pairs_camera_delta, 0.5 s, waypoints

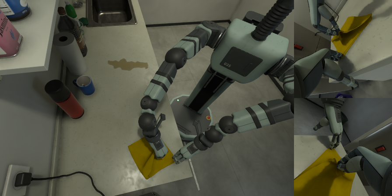R 61 248 671, -3 52 85, 55 72 -42, 0, tips 11 33 105, 15 43 106, 3 42 106, -10 38 102. L 175 274 716, -8 54 84, 85 -40 34, 81, tips 13 10 103, 18 -89 104, 3 -90 105, -11 -90 102. Camera 755, 7 -49 -87

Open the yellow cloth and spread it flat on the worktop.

R: position x=-1 y=+3 z=+0 grip=+1 thumb thumb_x=+3 thumb_y=+18 thumb_z=-7 index index_x=+1 index_y=-12 index_z=-5 middle middle_x=+0 middle_y=-5 middle_z=-2 ring ring_x=+0 ring_y=+0 ring_z=+0 | L: position x=+1 y=+1 z=+3 rotation rx=+0.5 ry=+0.5 rz=-0.2 thumb thumb_x=+0 thumb_y=+0 thumb_z=+0 index index_x=+0 index_y=+1 index_z=+0 middle middle_x=+0 middle_y=+2 middle_z=+1
